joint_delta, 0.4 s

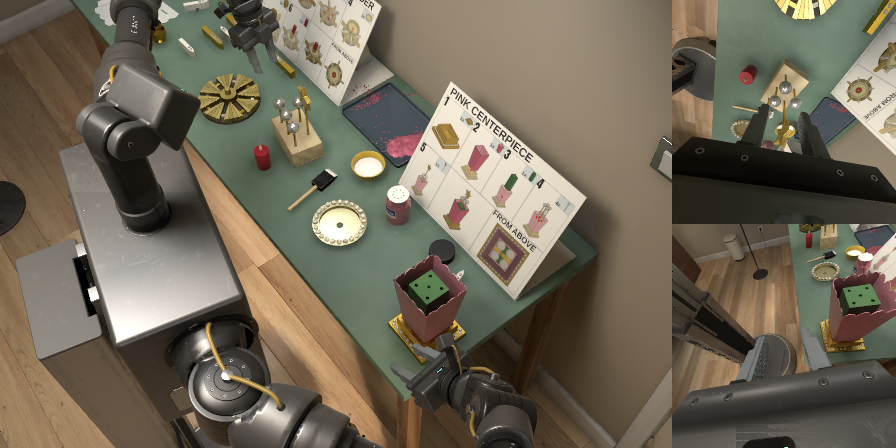R joints 86 53 -123 114 -22 27 -138, 374 -170 271, -26 78 -57, 95 31 0, 45. L joints 95 77 -117 67 -66 21 16, 410 674 253, 8 -18 -98, 92 40 0, 40. Torso joints 930. Base. Camera 90 -694 1565, 18 54 -82, 92 -40 -6

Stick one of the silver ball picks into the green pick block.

L351443506455644531550500 B500500500
